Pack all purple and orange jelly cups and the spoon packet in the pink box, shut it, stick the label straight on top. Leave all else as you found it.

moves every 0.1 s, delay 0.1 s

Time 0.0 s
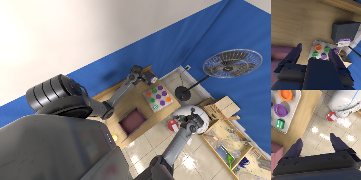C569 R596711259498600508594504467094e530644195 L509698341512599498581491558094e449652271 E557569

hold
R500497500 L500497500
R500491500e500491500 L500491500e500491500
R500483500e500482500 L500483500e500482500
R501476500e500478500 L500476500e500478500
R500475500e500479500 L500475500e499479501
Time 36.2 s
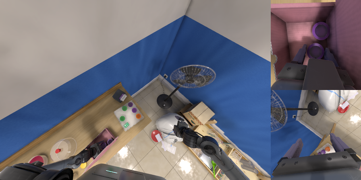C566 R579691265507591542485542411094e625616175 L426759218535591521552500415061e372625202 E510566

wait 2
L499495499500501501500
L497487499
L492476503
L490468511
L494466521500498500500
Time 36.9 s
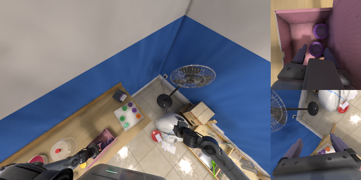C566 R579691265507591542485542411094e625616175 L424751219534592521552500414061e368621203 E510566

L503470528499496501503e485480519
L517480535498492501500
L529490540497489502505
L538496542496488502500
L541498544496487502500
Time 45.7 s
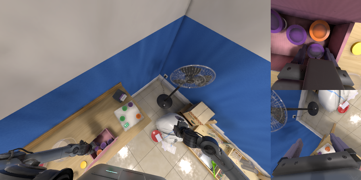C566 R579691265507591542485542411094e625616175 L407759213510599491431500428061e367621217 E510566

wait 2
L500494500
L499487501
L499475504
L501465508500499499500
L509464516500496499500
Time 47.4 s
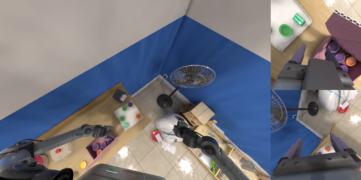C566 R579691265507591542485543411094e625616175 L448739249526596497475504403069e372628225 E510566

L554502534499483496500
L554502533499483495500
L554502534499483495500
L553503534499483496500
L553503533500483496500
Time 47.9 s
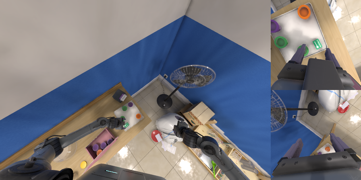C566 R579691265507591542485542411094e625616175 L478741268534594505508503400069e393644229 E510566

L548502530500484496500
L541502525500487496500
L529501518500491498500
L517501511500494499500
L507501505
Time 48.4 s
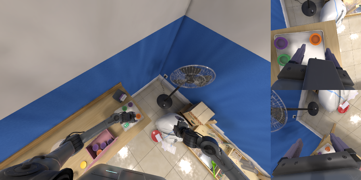C566 R580691265507591542485543411094e625616175 L502742283538591514534500406069e414652232 E510566

L502500501
hold
hold
hold
L502505501
L505512502
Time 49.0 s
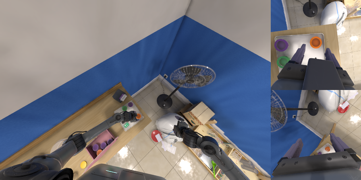C566 R579691265507591542485542411094e625616175 L504742285538591515536500407069e416652233 E510566

L509520503
L511525503499500500500
L511526504
L510523504
L507518502
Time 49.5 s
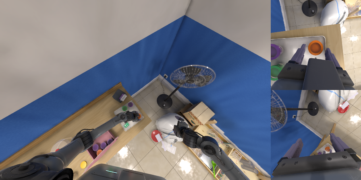C566 R579691265507591542485542411094e625616175 L509754287538591514536499407069e425653237 E510566

L504512502
L502506501
hold
hold
L500500500500500500481
hold
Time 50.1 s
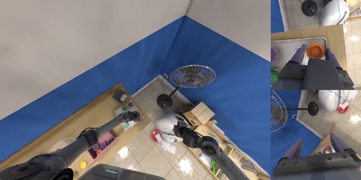C566 R579691265507591542485542411094e625616175 L510759287538591514536500407069e432653239 E510566

hold
hold
hold
hold
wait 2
L500493500
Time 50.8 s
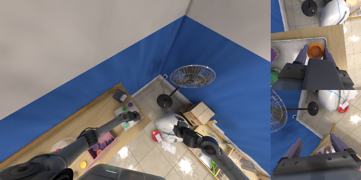C566 R579691265507591542485542411094e625616175 L510759287538591514536500407053e432653239 E510566

L499484499
L495475497501501500500
L488470493501504500500
L477472485500509500500e461495494
L465477479500512500500
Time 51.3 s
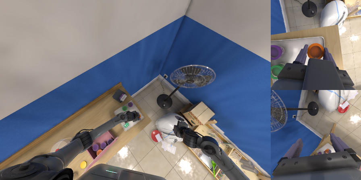C566 R579691265507591542485542411094e625616175 L508749286538591514533501406053e423653236 E510566

L456482473500516500500
L451486468499518500500
L449487467499519499500
L449488468500519500500
L449488468500518500500
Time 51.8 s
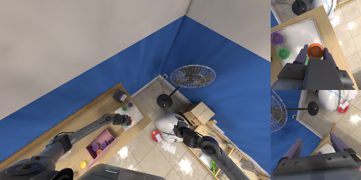C566 R579691265507591542485542411094e625616175 L482738269541591501501501400053e391642231 E510566

L449488468499518500500
L448490468499519500500
L448493468500519500500
L448497469500518500500
L448501469500518500500
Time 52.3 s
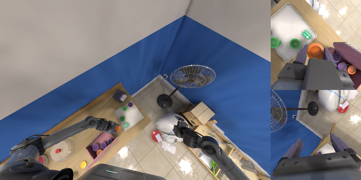C566 R579691265507591542485542411094e625616175 L456733253539591488469501405053e374629229 E510566

L447506470500518500500
L447509471500518500500
L452509474499516500500
L459508478500514500500
L471506484500510500500
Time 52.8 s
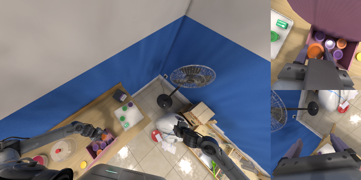C566 R579691265507591542485542411094e625616175 L428735236533591476439500420053e363615228 E510566

L483503490500506501500
L493501496500503501500
L498501499
hold
hold
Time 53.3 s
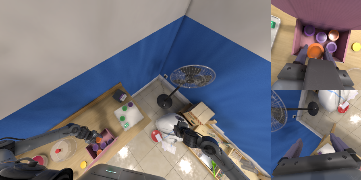C566 R579691265507591542485542411094e625616175 L419737231530591472431500428053e362612227 E510566

hold
L500506500
L500514500
L501525500
L500533501
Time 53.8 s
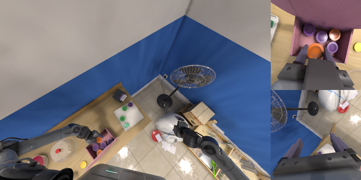C566 R579691265507591542485542411094e625616175 L419742231530591472431500428053e363615227 E510566

L501534500500499500500
L500530500
L499523498
L499516495
L499508491
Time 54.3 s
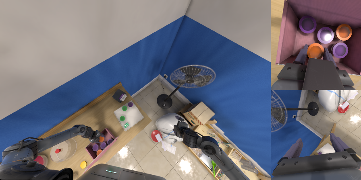C566 R579691265507591542485542411094e625616175 L419758231530591472432500427053e372627226 E510566

L499502487
L498500485
L498499485
L499499488
L499500492500500500510
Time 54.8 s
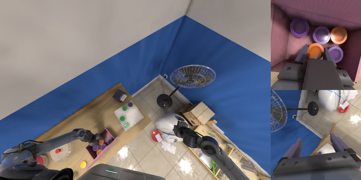C566 R579691265507591542485542411094e625616175 L419759224530591472432500427053e372627224 E510566

L500500496500500500508
L500500499
hold
hold
hold
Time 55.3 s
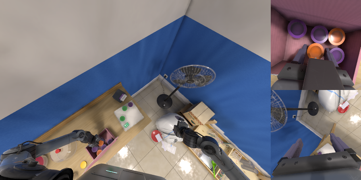C566 R579691265507591542485542411094e625616175 L418759222530591472432500427061e372627223 E510566

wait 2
L499494501
L498487503
L498475510
L502465518500501500500
L510465529502504501500
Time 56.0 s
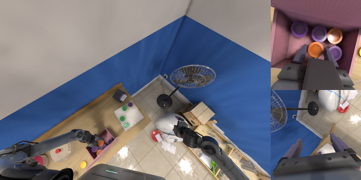C566 R579691265507591542485542411094e625616175 L418751225530591472432500427061e366620225 E510566

L519471536504507501505
L529482543507510502500
L535492547510513503507
L540497549511515504500
L541499550512516504508
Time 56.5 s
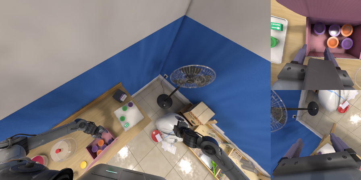C566 R579691265507591542485542411094e625616175 L429740245523595478421505438061e368621231 E510566

L541500551512517504500
L541500550512517504500
L541501550512516504500
L541502550512516504500
L541502550513516504500
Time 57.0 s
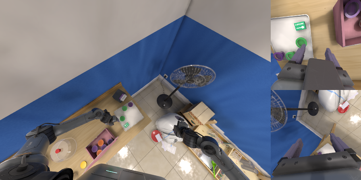C566 R579691265507591542485542411094e625616175 L454740276510599497405509471069e389636248 E510566

L542502550513516504500
L541502550512516504500
L541502550512516504500
L538502546511515503500
L534502540510513503500
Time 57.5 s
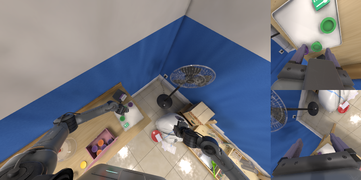C566 R579691265507591542485543411094e625616175 L474741301504599516400505500069e407639260 E510566

L523502528508509502500
L514501517505505501500
L505501507
L502500502500501500500
hold
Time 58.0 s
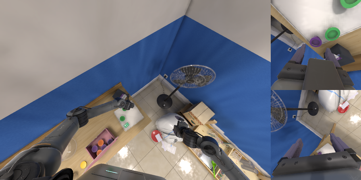C566 R579691265507591542485543411094e625616175 L486742315504596527401500515069e419638268 E510566

hold
hold
L500505501
L500512503501500500500
L501520505
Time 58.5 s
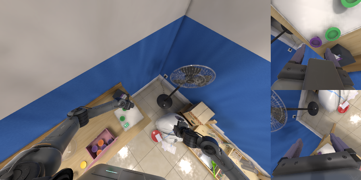C566 R579691265507591542485542411094e625616175 L486744315504596527401500516069e420638268 E510566

L501526507
L502527508
L502524507
L501518505
L500511503
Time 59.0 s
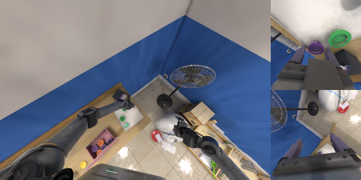C566 R579691265507591542485542411094e625616175 L487757319504596527401500516069e432640267 E510566

L500505501
hold
L500500500
L499500500500499500481
hold
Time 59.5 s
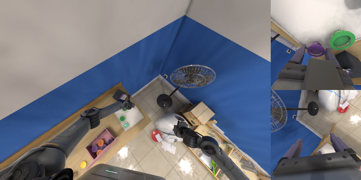C566 R579691265507591542485542411094e625616175 L487759319504596527401500516069e436640267 E510566

hold
hold
hold
hold
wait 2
L500493500
